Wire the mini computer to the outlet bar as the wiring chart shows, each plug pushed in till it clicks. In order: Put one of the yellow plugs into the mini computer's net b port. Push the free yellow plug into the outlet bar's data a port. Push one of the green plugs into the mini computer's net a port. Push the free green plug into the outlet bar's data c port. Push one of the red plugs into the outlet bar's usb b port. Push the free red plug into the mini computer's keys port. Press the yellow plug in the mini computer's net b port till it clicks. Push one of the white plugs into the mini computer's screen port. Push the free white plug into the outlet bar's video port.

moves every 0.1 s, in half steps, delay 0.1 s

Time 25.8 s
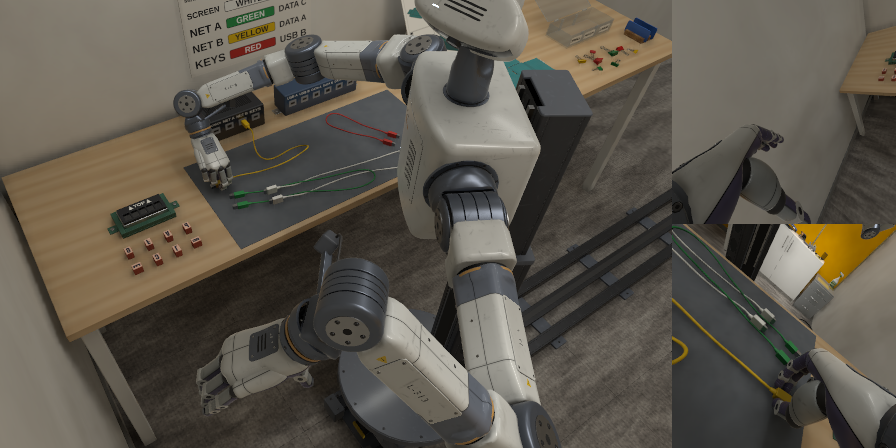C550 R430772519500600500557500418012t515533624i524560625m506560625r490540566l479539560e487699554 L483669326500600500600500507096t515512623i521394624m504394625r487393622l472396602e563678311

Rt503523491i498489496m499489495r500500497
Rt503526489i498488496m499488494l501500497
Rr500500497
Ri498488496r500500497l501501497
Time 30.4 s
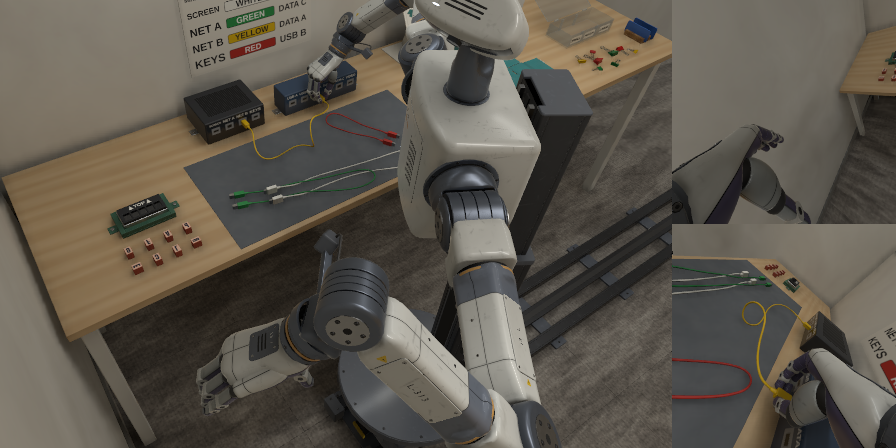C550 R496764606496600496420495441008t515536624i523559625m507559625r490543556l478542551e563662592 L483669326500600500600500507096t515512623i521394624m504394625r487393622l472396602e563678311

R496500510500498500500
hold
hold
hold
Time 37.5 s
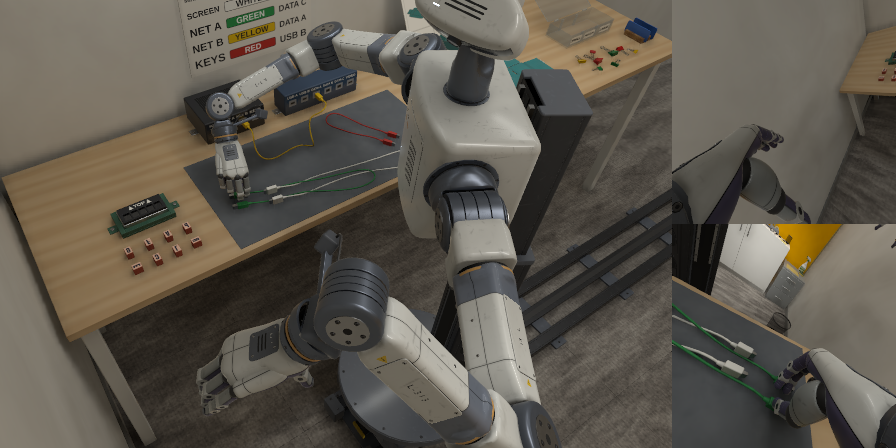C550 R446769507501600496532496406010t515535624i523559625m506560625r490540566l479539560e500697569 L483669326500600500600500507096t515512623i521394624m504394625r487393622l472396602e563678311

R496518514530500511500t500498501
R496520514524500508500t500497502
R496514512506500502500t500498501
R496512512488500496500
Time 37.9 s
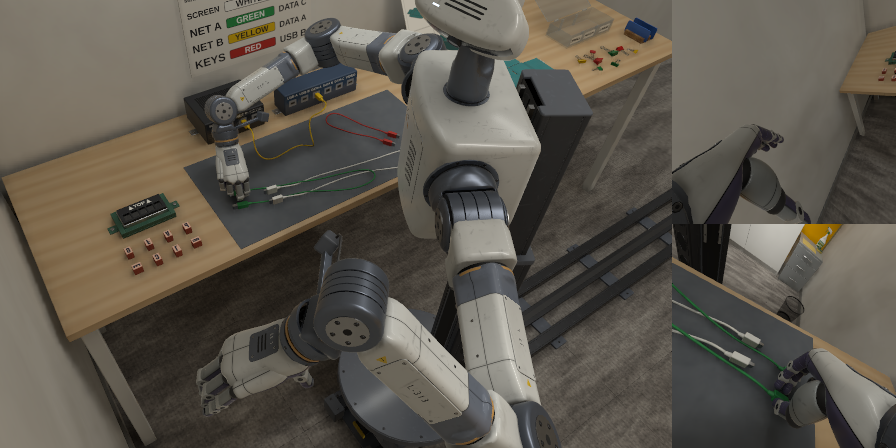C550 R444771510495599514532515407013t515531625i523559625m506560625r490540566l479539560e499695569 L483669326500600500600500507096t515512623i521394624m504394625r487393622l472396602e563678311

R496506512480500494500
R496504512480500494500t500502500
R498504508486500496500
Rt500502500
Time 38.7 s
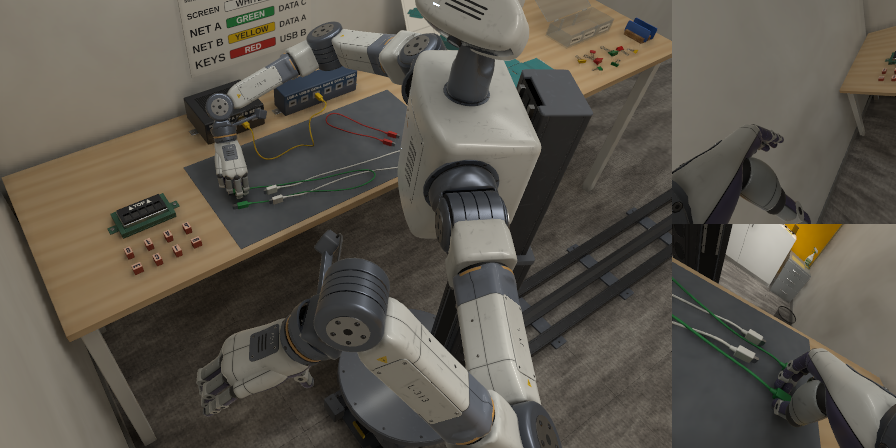C550 R444772512499600500533500405011t515533625i524560625m506560626r490540566l479539560e500697569 L483669326500600500600500507096t515512623i521394624m504394625r487393622l472396602e563678311

Rt503529488i498487495m499488494
Rt503529488r500500497l501501497
Rm500488494r500500497
Rl500500498
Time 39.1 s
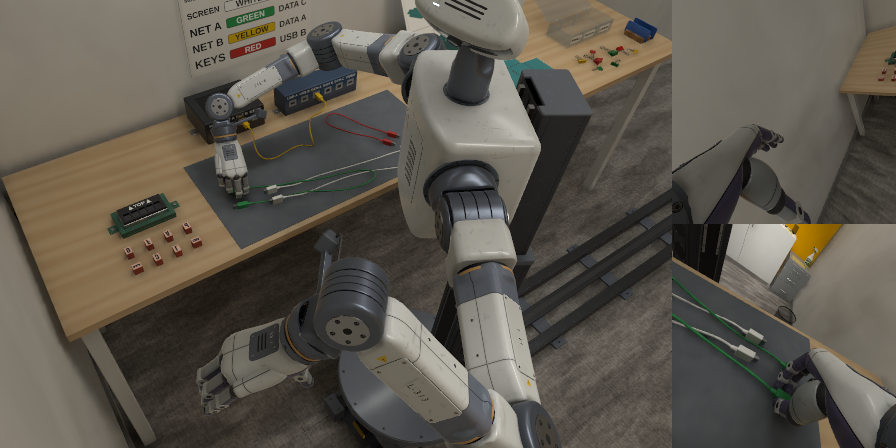C550 R444772512499600500533500405008t515535625i524558625m506558625r490540562l479540556e500697569 L483669326500600500600500507096t515512623i521394624m504394625r487393622l472396602e563678311

Rr500500497l500500498
hold
R500500498t504529488r500501497l500501498
R500490498500502500500
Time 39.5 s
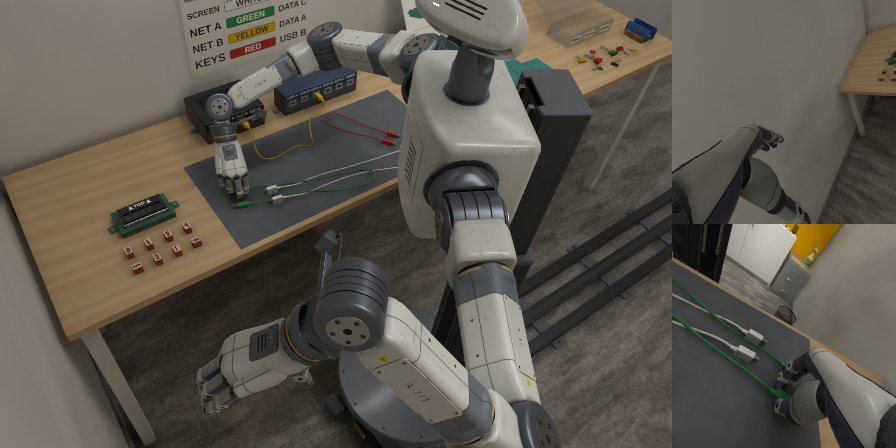C550 R444772512499600500533500405008t515534625i524557625m507558625r490540559l479540554e500697569 L483669326500600500600500507096t515512623i521394624m504394625r487393622l472396602e563678311

R500476500500506500500
R498456508500524500500r500501498l500501498
R496444516500542500500
R489444534500554500500
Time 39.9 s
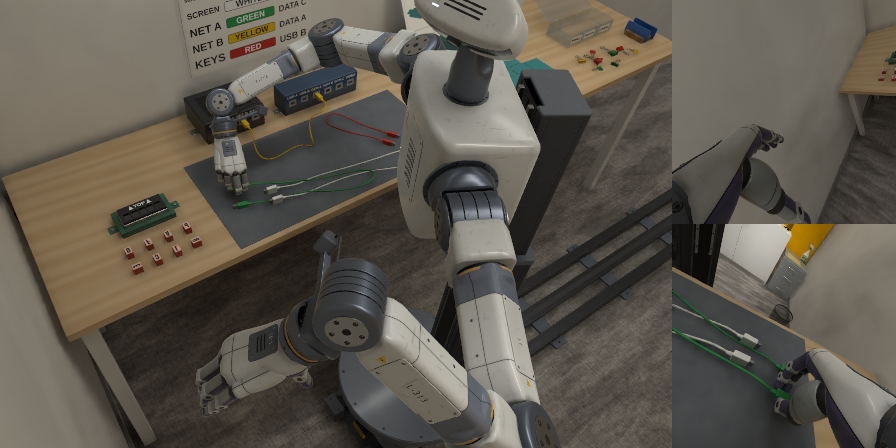C550 R444766513500600500521500402008t515535625i524558625m507558625r490541557l478541552e504693574 L483669326500600500600500507096t515512623i521394624m504394625r487393622l472396602e563678311

R483450552500558500500r499502499
R479466564498560500500
R477478572498562500500
R475490576500562500500
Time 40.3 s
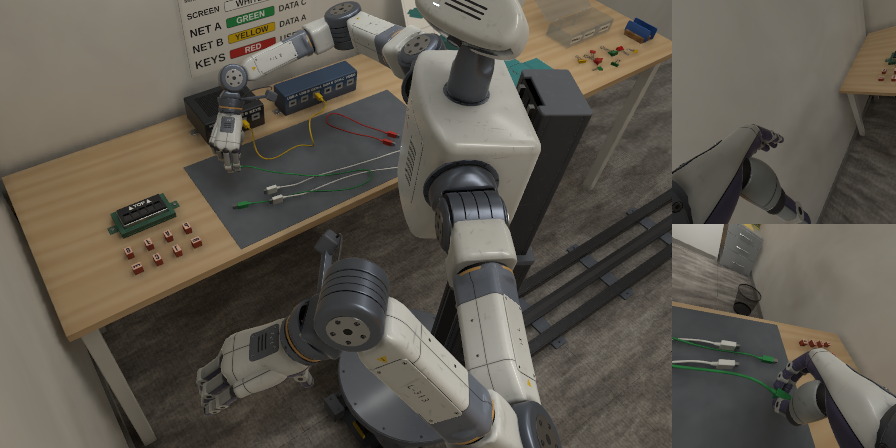C550 R440757524500600500478500402008t515535625i524558625m507558625r490543556l478542551e514687582 L483669326500600500600500507096t515512623i521394624m504394625r487393622l472396602e563678311

R473496576500560500500
R475500576500560500500
R473504576500560500500
R473508566500554500500
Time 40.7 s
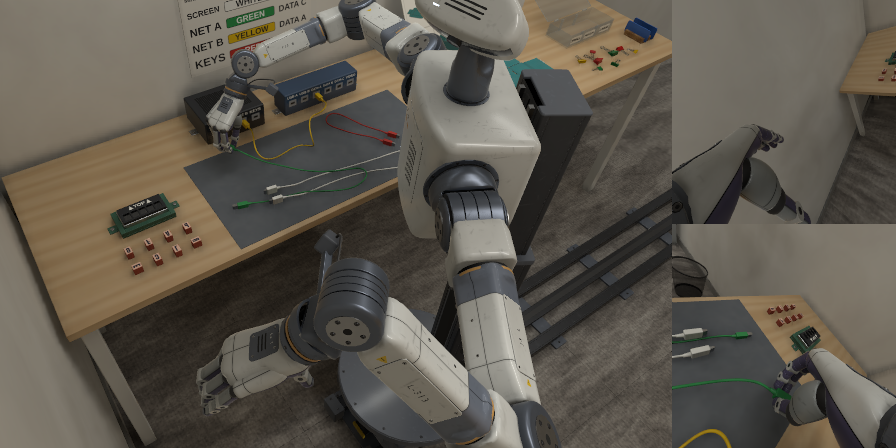C550 R434756540500600500438500422008t515535625i524558625m507558625r490543556l478542551e521683586 L483669326500600500600500507096t515512623i521394624m504394625r487393622l472396602e563678311

R475510556500546500500
R479510540500530500500
R484508526502514500500
R492506512
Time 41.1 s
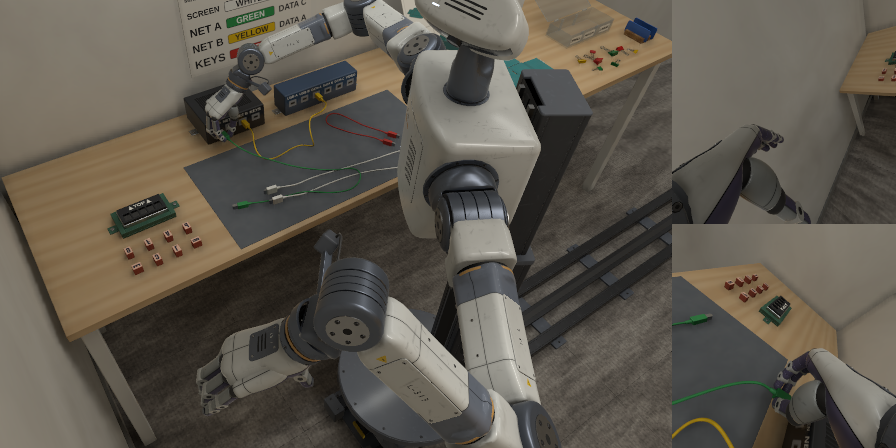C550 R430758551500600499418500442008t515535625i524558625m507558625r490543556l478542551e522683586 L483669326500600500600500507096t515512623i521394624m504394625r487393622l472396602e563678311

hold
R500500500500500502500
hold
hold
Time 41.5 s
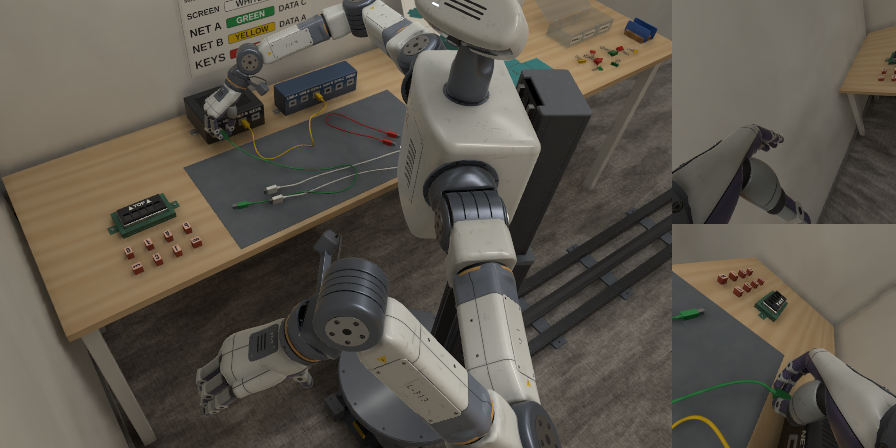C550 R429758552500600500418500443008t515535625i524558625m507558625r490543556l478542551e522683586 L483669326500600500600500507096t515512623i521394624m504394625r487393622l472396602e563678311

R518508520496506504500
R535516539494510506500t505529487
R535522545
R521522534498502502500
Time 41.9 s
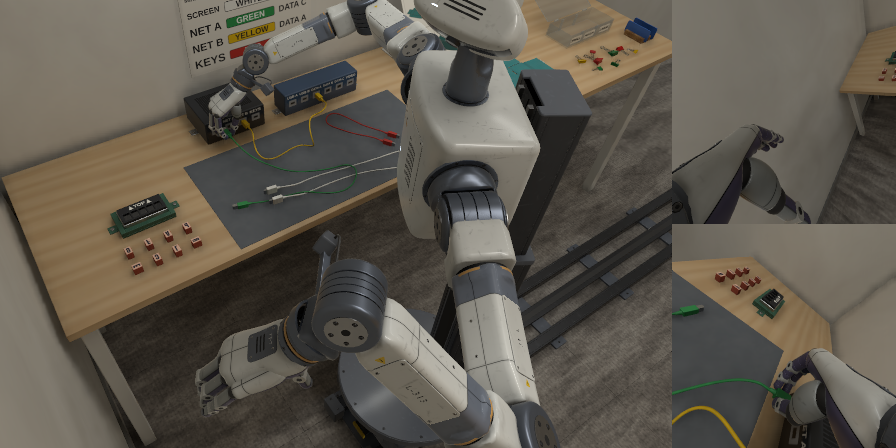C550 R433760557497600497416496447008t515535625i524558625m507558625r490543556l478542551e528681589 L483669326500600500600500507096t515512623i521394624m504394625r487393622l472396602e563678311

R508518524
R500510516
R496504512
R496502508
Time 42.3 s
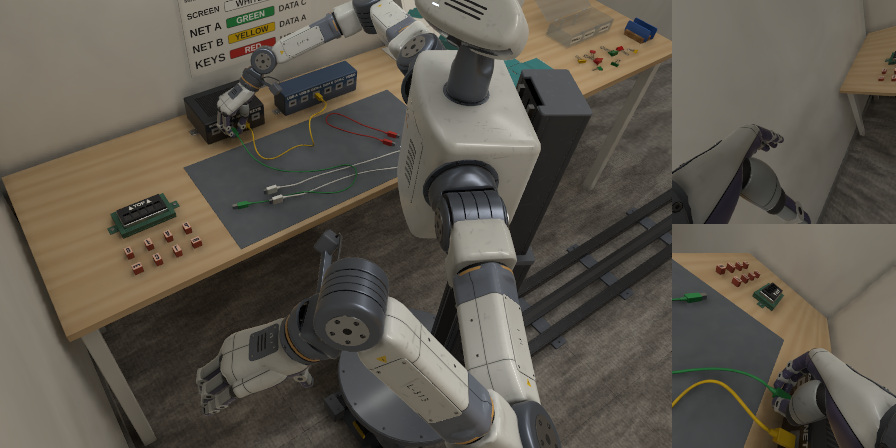C550 R435764562496600497415495447008t516535624i524559625m507559625r490543556l478542551e528682589 L483669326500600500600500507096t515512623i521394624m504394625r487393622l472396602e563678311

R498500508
R496500506
R496500506
R496500506
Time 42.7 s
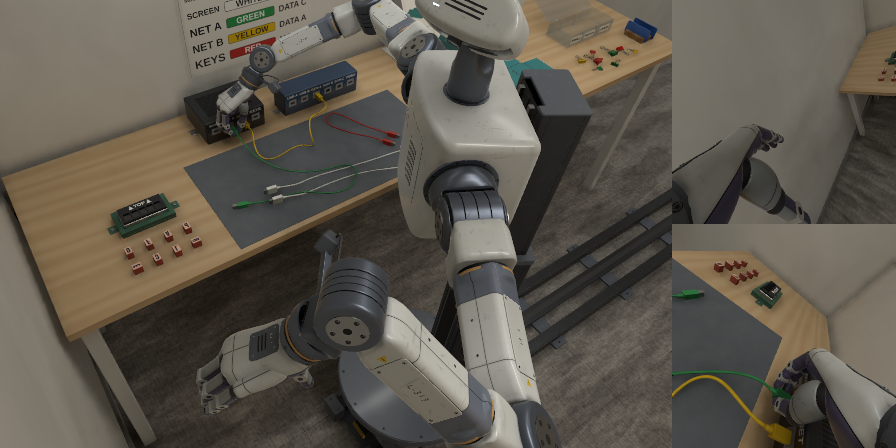C550 R434764563497600497415495447008t516535624i524559625m507558625r490543556l478542551e528682589 L483669326500600500600500507096t515512623i521394624m504394625r487393622l472396602e563678311

R496500510
R496500512500498500500t503527488i497486494
hold
hold
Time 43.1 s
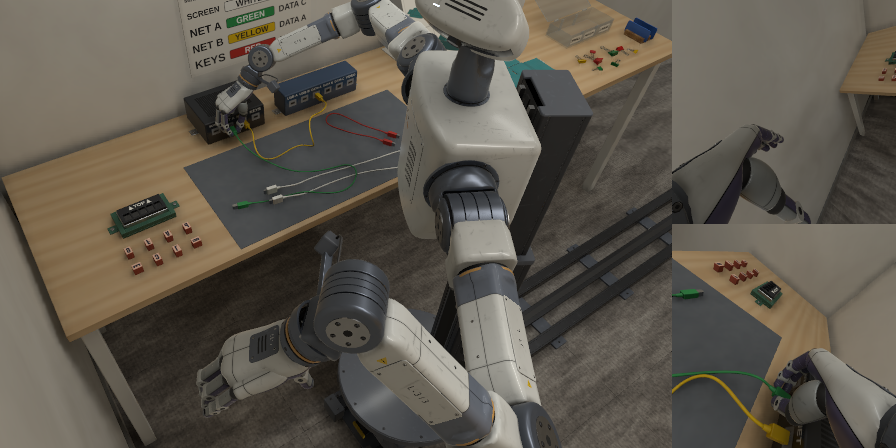C550 R433764563497600496416495446008t518536624i525560625m508559625r490543556l478542551e527683588 L483669325500600500600500507096t515512623i521394624m504394625r487393622l472396602e563678311

R498502510t500526489
hold
hold
R502500504500502502500
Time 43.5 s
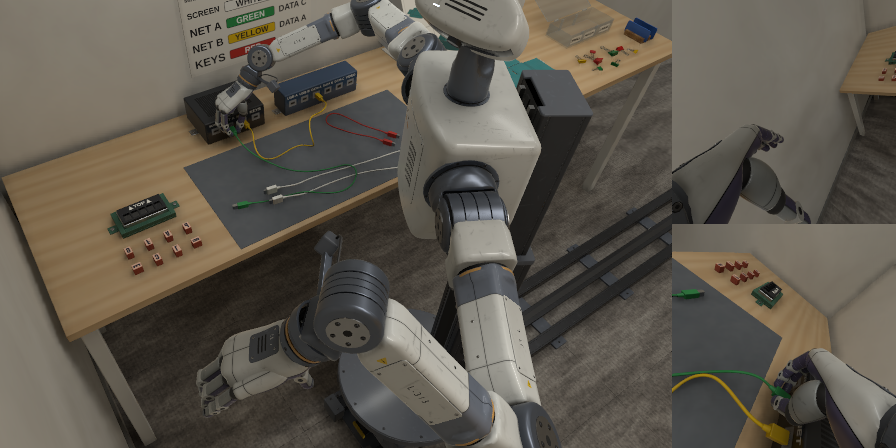C550 R433764563497600496416495446008t518536624i525560625m508559625r490543556l478542551e527683588 L483669325500600500600500507096t515512623i521394624m504394625r487393622l472396602e563678311

R506500496
R510500490500502500500
R508500486
R506498490
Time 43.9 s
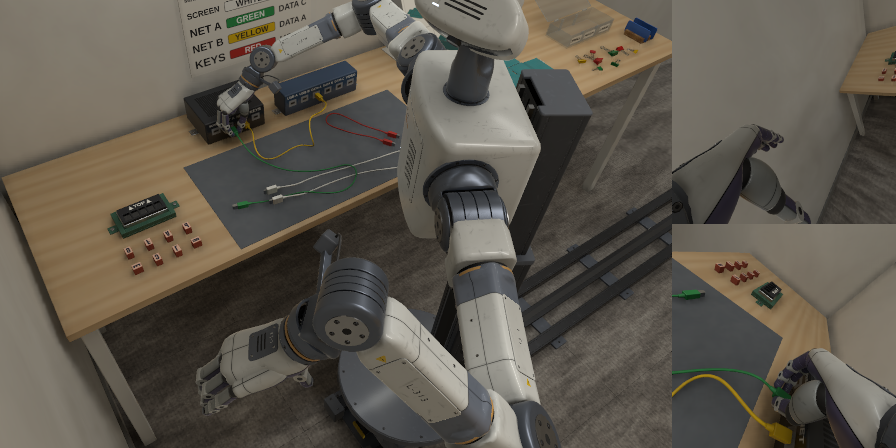C550 R435764562496600496416495447008t516536624i524559625m507558625r490543556l478542551e529682589 L483669326500600500600500507096t515512623i521394624m504394625r487393622l472396602e563678311

hold
hold
hold
R498500502502490500500
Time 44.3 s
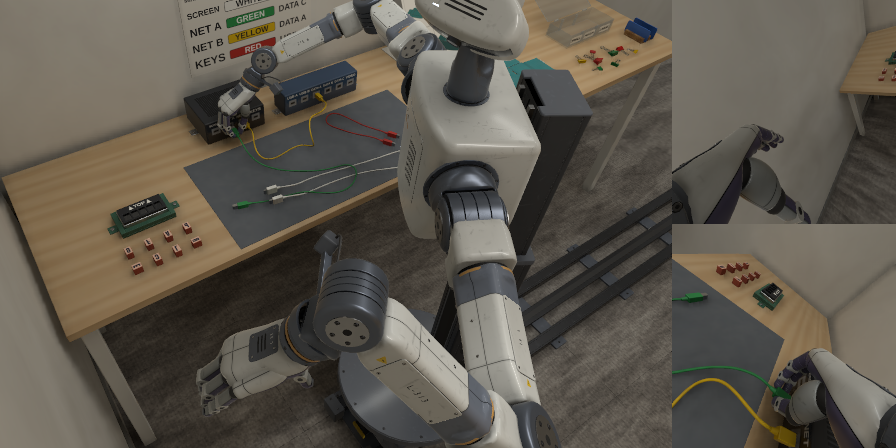C550 R435764561496600496416495447008t516536624i524559625m507558625r490543556l478542551e529682589 L483669326500600500600500507096t515512623i521394624m504394625r487393622l472396602e563678311

R494498504502482502500
R494498506500486502500
R496500506500494500500
R496502506
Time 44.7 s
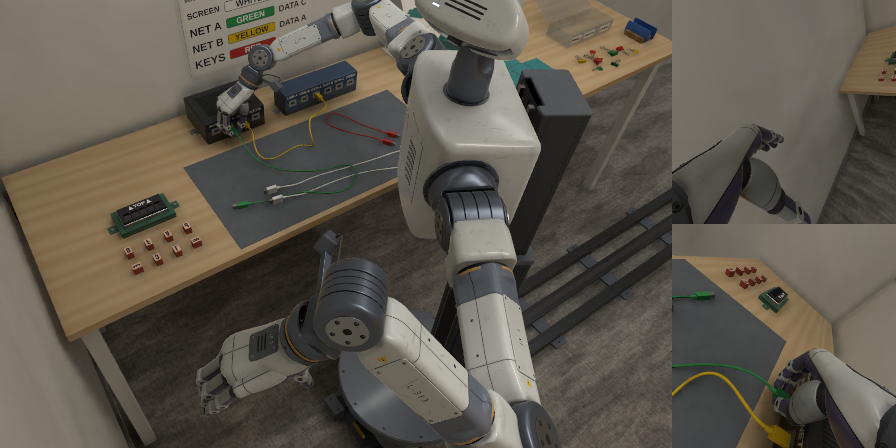C550 R434763562496600496421494440008t516536624i524559625m507558625r490543556l478542551e527683588 L483669326500600500600500507096t515512623i521394624m504394625r487393622l472396602e563678311

R496500506
R496500508
R496500508
R496500508
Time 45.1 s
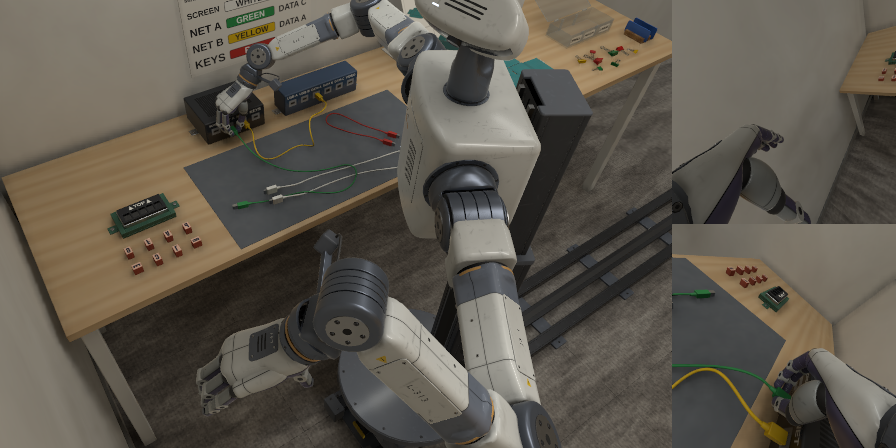C550 R434764564496600496421495439008t516536624i524559625m507559625r490543556l478542551e527683588 L483669326500600500600500507096t515512623i521394624m504394625r487393622l472396602e563678311

R496500510
hold
Rt500527488i497486495m498488494
hold
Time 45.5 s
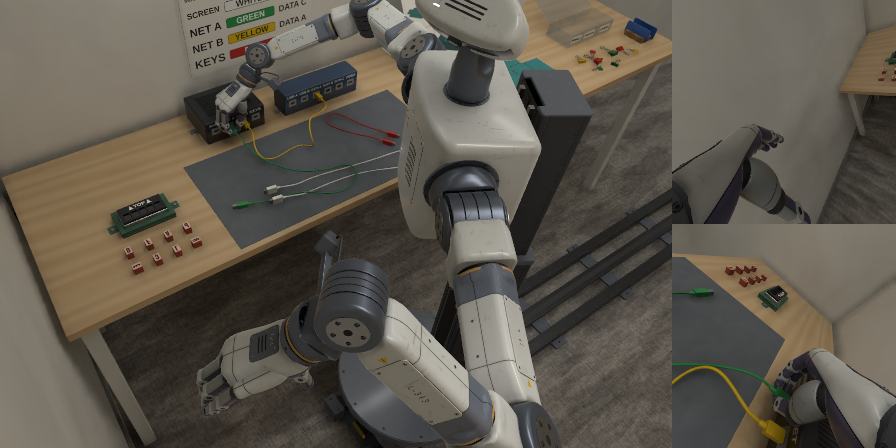C550 R433764564496600496421495439008t517536624i524559625m508558625r490543556l478542551e526684588 L483669326500600500600500507096t515512623i521394624m504394625r487393622l472396602e563678311

hold
R494500512500498500500
R492498518500496500500
R492498520502496500500
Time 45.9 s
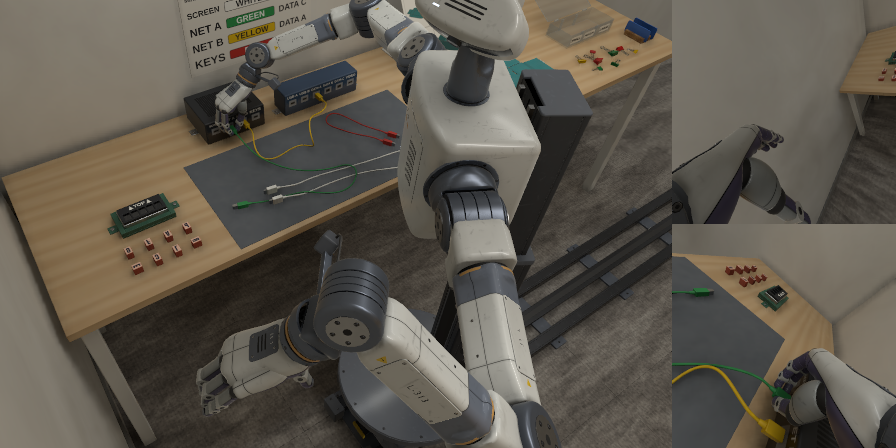C550 R433764565497600496422495438008t517536624i524560625m507559625r490543556l478542551e526684587 L483669326500600500600500507096t515512623i521394624m504394625r487393622l472396602e563678311

R492500522
R492498522502500502500t499526489
R492498522502500502500
R492498522t496526489i497485494
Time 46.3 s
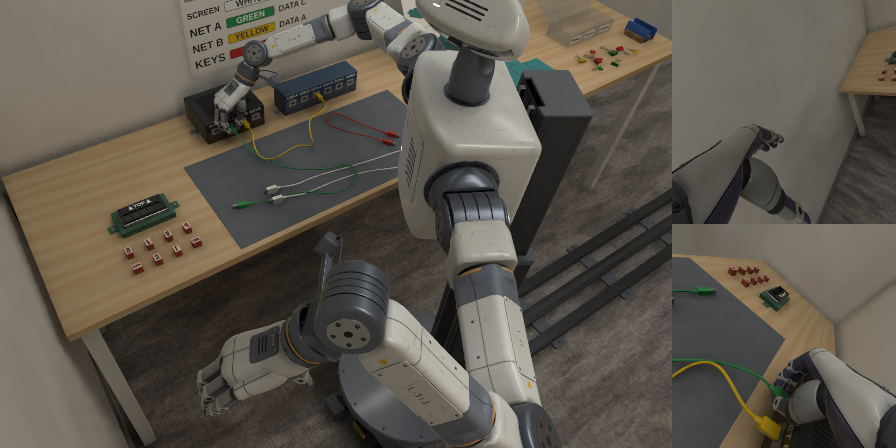C550 R432764566497600496423495436008t519536624i524560626m507559625r490543556l478542551e525685587 L483669325500600500600500507096t515512623i521394624m504394625r487393622l472396602e563678311

R492498522
hold
hold
R496498510502504502500t495525489
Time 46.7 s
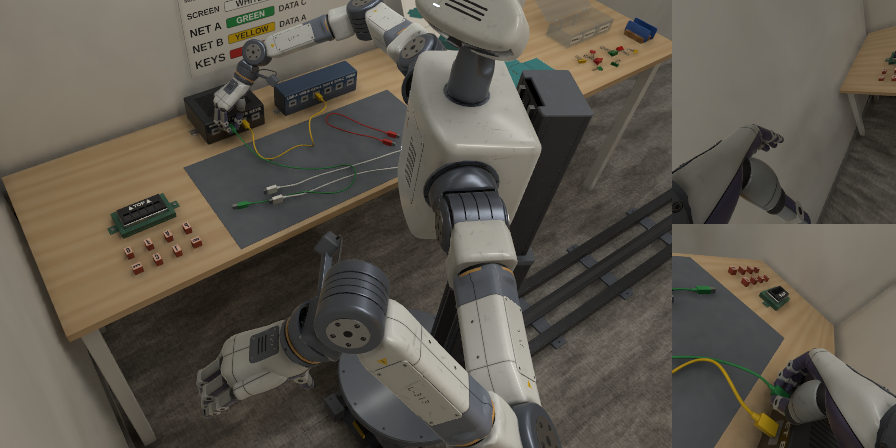C550 R432764567497600496423495436008t519537624i524560626m507559625r490543556l478542551e525685587 L483669325500600500600500507096t515512623i521394624m504394625r487393622l472396602e563678311

R498498502502508502500
R500498498500510500500
R500498496500508500500
hold
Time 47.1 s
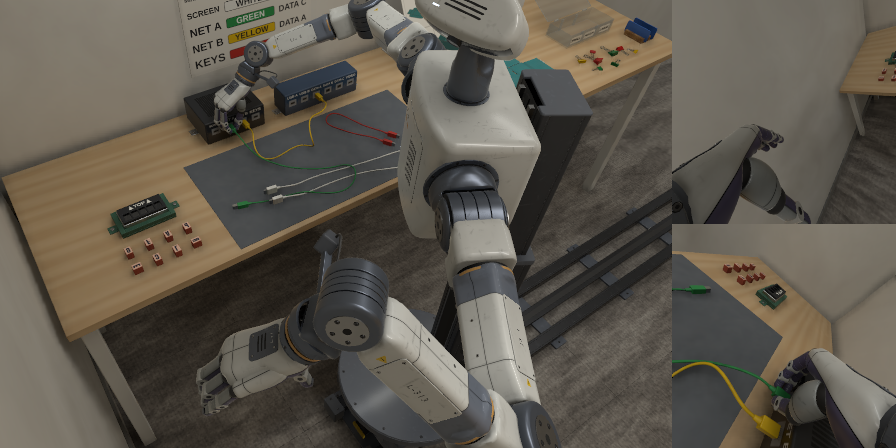C550 R432764566496600496420495440008t517536624i524559625m506559625r490543556l478542551e526684588 L483669326500600500600500507096t515512623i521394624m504394625r487393622l472396602e563678311

hold
Rt497520492i498489496m499490496
Rt499507498i500496499m500497499
Rt500499500i500501500m500501500
Rt500497500i500504500m500503500
R500500498t500496500i500506500m500505500
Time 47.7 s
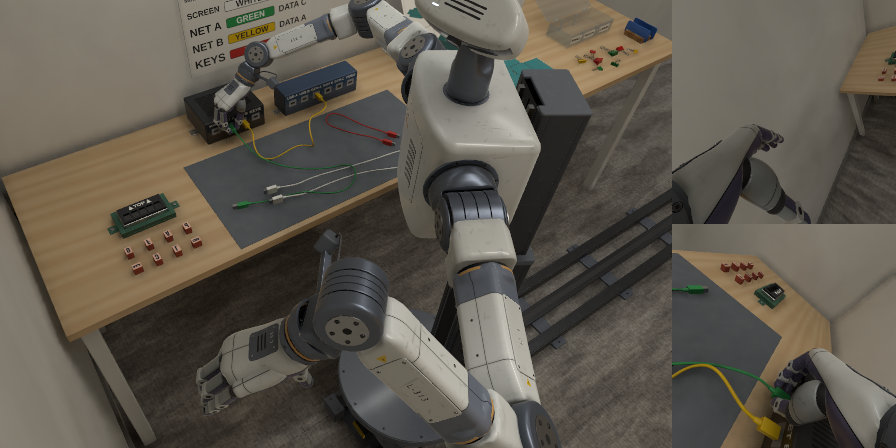C550 R432764566496600497420495440014t517532625i524562625m506561625r490543556l478542551e526684588 L483669326500600500600500507096t515512623i521394624m504394625r487393622l472396602e563678311

Rt499494499i500506500m500506500r500498504l500499504
Ri500502500m500503500l500499503
Rt499498500r500498507l501498506
R500498500t499500500r500500504l500500503
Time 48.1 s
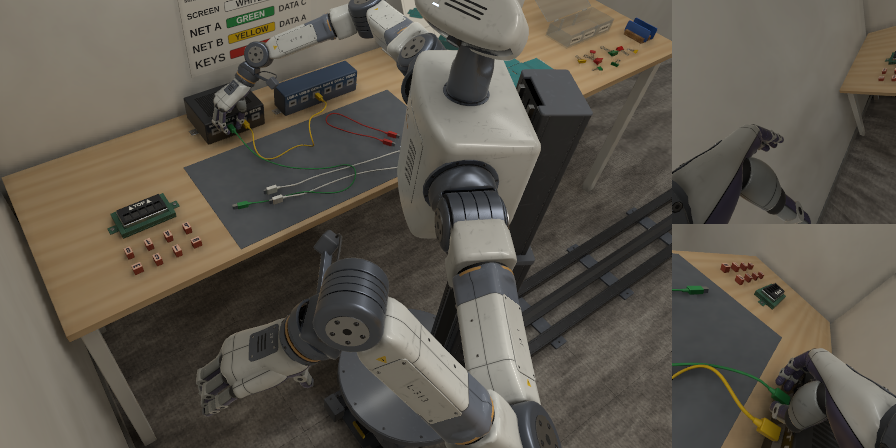C550 R432764566496600497420495440022t516528624i524565625m506565625r490541560l478540554e526684588 L483669326500600500600500507096t515512623i521394624m504394625r487393622l472396602e563678311

R502482498r500500504l500500503
R504464494l500500502
R510468482504498496500r500500502
R519480464508494492500t500505500i500496500m500495500r500499502l501499502
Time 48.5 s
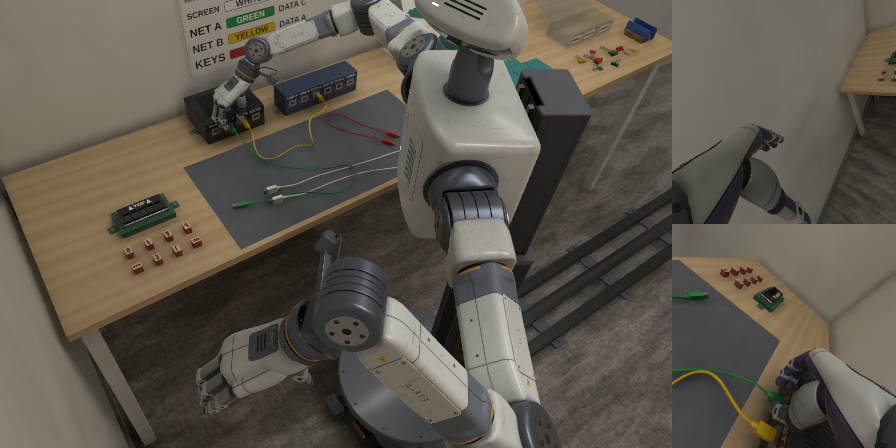C550 R433758564497600498420496440021t515528624i524565625m506565625r490541564l478540558e527681589 L483669326500600500600500507096t515512623i521394624m504394625r487393622l472396602e563678311

R527488438506478494500
R533490419502462498500i500496500
R534492399500452498500t500505499i500497500m500497499e486498496
R532494387500446498500t499500500i500501500m500499500
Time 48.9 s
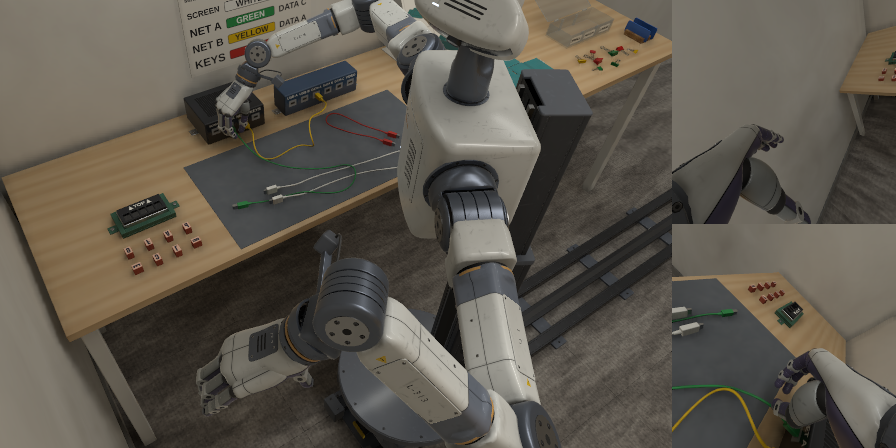C550 R440756545500600501440501420010t515534624i524560625m506559625r490540566l479539559e526680588 L483669326500600500600500507096t515512623i521394624m504394625r487393622l472396602e563678311

R530496383500444500500t500505498i500498499m500497499
R530500383500444500500t500499500i500499500m500501500
R528502382498444498500i500499500
R526504380498444498500
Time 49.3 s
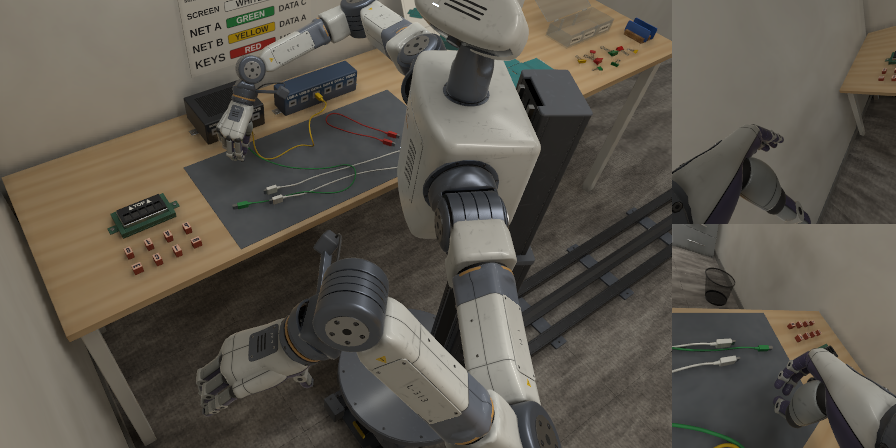C550 R447756520500600501478501402010t515535624i524559625m506560625r490540566l479539559e518685584 L483669326500600500600500507096t515512623i521394624m504394625r487393622l472396602e563678311

R526506380500444500500t500499501
R526510384500446500500
R524518394500450498500
R520526412500456498500
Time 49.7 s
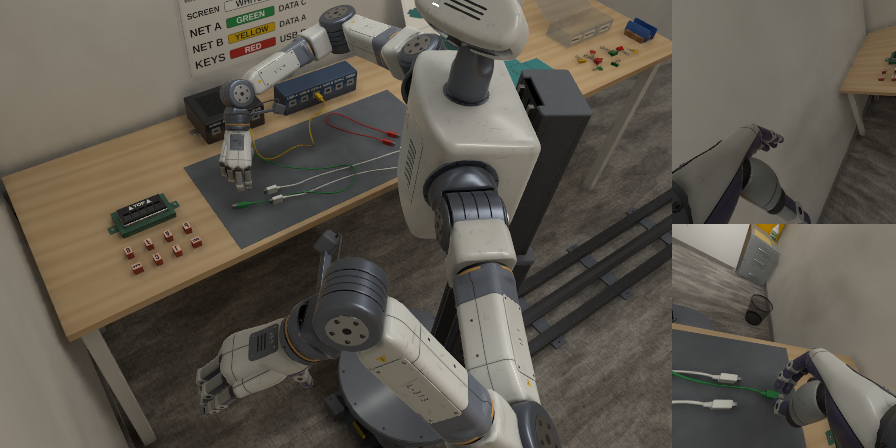C550 R451758498500600501513501401011t515534624i524559625m506560625r490540566l479539559e504692574 L483669326500600500600500507096t515512623i521394624m504394625r487393622l472396602e563678311

R513530444498472500500
R506530474498488500500
R502520492
hold
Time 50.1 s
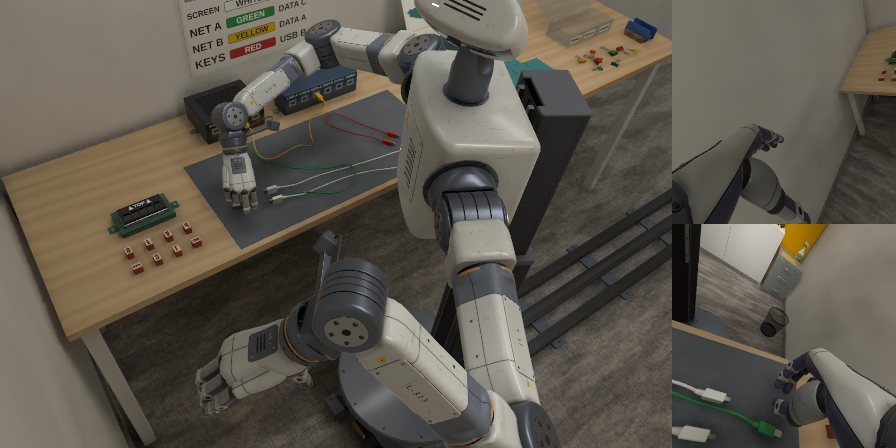C550 R453764490500600500526500403011t515534624i524559625m506560625r490540566l479539559e499696568 L483669326500600500600500507096t515512623i521394624m504394625r487393622l472396602e563678311

R500502500
hold
R498502504502498500500
R488508524506492502500
R477516540512486504500
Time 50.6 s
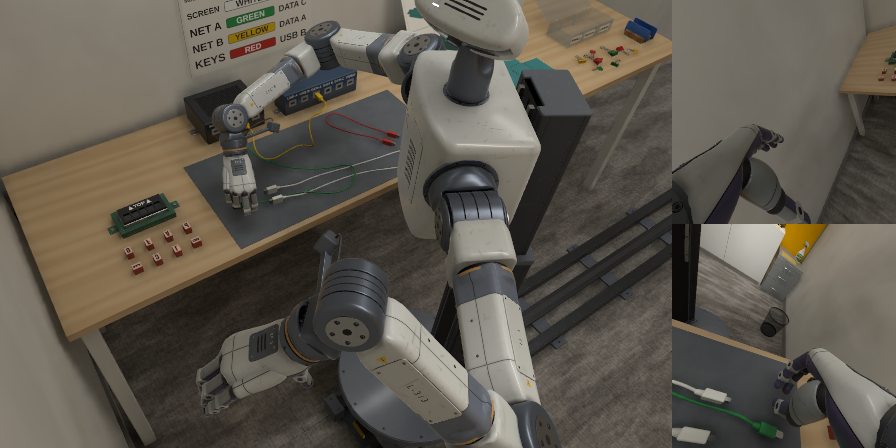C550 R453765491500600501527501404011t515534624i524559625m506560625r490540566l479539559e498696568 L483669326500600500600500507096t515512623i521394624m504394625r487393622l472396602e563678311

R481524532516488504500
R492526514516494504500e486494490
R498520502
R500514500504500504500
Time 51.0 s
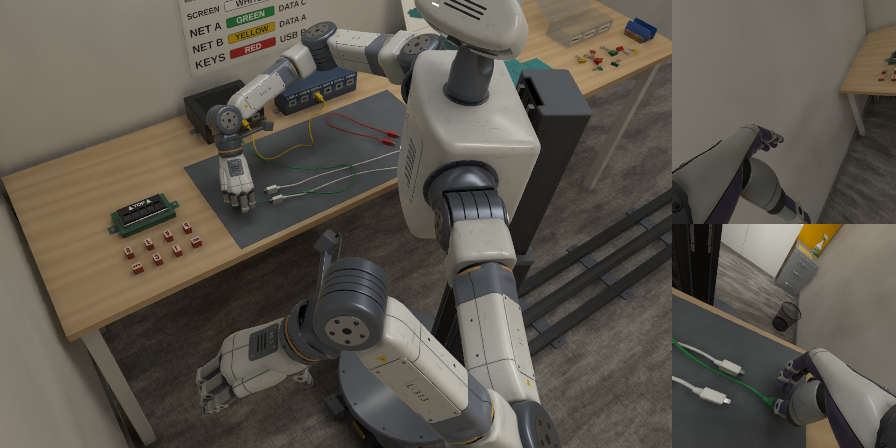C550 R449769497497599511533512406011t515534624i524559625m506560625r490540566l479539559e496696566 L483669326500600500600500507096t515512623i521394624m504394625r487393622l472396602e563678311

R500512508510500504500
R496514516516500504500
R494516516512500504500
R496516516502500500500
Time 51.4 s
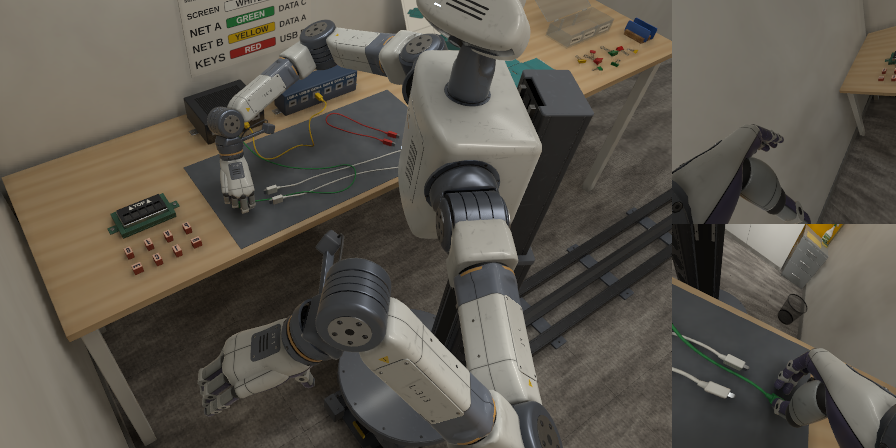C550 R448770499493598519533520408011t515534624i524559625m506560625r490540566l479539559e495695566 L483669326500600500600500507096t515512623i521394624m504394625r487393622l472396602e563678311

R498514516488500494500
R496510516476500492500
R496508514472502491500
R496506512476502492500t500503499
